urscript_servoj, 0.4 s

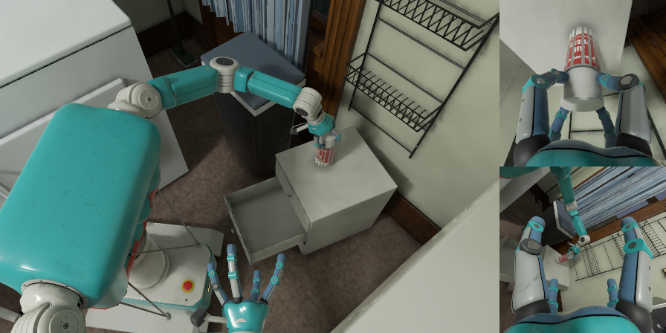R joints 50 40 -1 114 121 -71 36, 436 -118 703, -13 99 -7, 94 14 29, 126, tips 0 -73 123, 72 0 123, 0 72 123, -72 0 123. L joints 53 62 -33 85 52 -73 -1, 634 439 400, 41 12 -90, -81 50 -31, 55, tips 0 34 122, 35 0 123, 0 -34 122, -34 0 122. Torso joints 141. Camera 500 -302 1369, -11 52 -85, 99 13 -5
servoj([0.8704, 0.7022, -0.0149, 1.9962, 2.1056, -1.2432, 0.6271]) # right
rq_move(0) # right
set_thumb([0.000, -0.073, 0.123]) # right
set_index([0.072, 0.000, 0.123]) # right
set_middle([0.000, 0.072, 0.123]) # right
set_ring([-0.072, 0.000, 0.123]) # right
servoj([0.9280, 1.0767, -0.5826, 1.4798, 0.9113, -1.2803, -0.0232]) # left
rq_move(145) # left
set_thumb([0.000, 0.034, 0.122]) # left
set_index([0.035, 0.000, 0.123]) # left
set_middle([0.000, -0.034, 0.122]) # left
set_ring([-0.034, 0.000, 0.122]) # left
set_torso([0.141])

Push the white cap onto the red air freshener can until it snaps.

servoj([0.9261, 1.0766, -0.5828, 1.4812, 0.9110, -1.2802, -0.0221]) # left
rq_move(127) # left
set_thumb([0.000, 0.038, 0.123]) # left
set_index([0.040, 0.000, 0.123]) # left
set_middle([0.000, -0.040, 0.122]) # left
set_ring([-0.039, 0.000, 0.122]) # left
